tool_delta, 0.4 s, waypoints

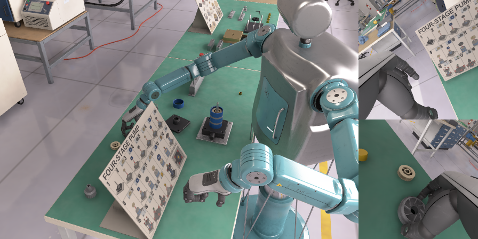R -211 968 1132, 4 98 -17, -98 0 -20, 34, tips 15 12 124, 15 80 126, 6 43 72. L 65 675 525, 2 99 14, 99 0 -13, 44, tips 15 -6 124, 15 -87 125, 6 -44 74. Base. Camera 1783, 0 62 79, 100 0 0

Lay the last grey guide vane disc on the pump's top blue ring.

R501500491500500500484t501517498i501483497m500500495 L500500500500500500499t500500500i500500500m500500500
